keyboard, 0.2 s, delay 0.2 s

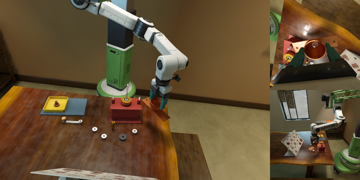R 179 588 673, 0 100 0, 57 0 -82, 72. Base. Camera 800, 7 61 79, 99 -11 0

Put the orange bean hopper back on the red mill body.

> a23 r34 w13 q11 x9
